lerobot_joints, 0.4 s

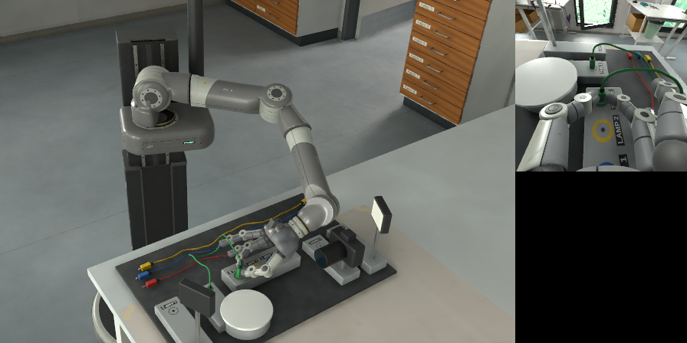R joints -76 90 -66 76 -140 -82 37, 605 176 72, 20 -86 -48, -97 -25 4, 6, tips 0 -15 174, 30 95 176, 0 15 177, -30 94 176. Torso joints 889. Base. Camera 1839 -154 1285, -79 23 -57, 25 97 4
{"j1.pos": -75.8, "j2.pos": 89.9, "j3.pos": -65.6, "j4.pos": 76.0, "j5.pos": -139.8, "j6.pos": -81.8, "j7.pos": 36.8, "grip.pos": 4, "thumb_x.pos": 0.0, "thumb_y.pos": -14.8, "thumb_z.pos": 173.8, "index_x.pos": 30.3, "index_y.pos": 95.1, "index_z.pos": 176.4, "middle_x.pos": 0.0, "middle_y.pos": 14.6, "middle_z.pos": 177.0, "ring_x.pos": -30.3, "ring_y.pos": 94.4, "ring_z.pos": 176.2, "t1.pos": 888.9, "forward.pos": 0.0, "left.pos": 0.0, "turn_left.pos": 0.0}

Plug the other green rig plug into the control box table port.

{"j1.pos": -75.5, "j2.pos": 90.0, "j3.pos": -65.3, "j4.pos": 76.0, "j5.pos": -139.5, "j6.pos": -81.4, "j7.pos": 36.4, "grip.pos": 0, "thumb_x.pos": 0.0, "thumb_y.pos": 19.1, "thumb_z.pos": 153.5, "index_x.pos": 30.3, "index_y.pos": 94.1, "index_z.pos": 176.4, "middle_x.pos": 0.0, "middle_y.pos": -37.8, "middle_z.pos": 139.1, "ring_x.pos": -30.3, "ring_y.pos": 93.4, "ring_z.pos": 176.2, "t1.pos": 888.2, "forward.pos": 0.1, "left.pos": 0.0, "turn_left.pos": 0.0}
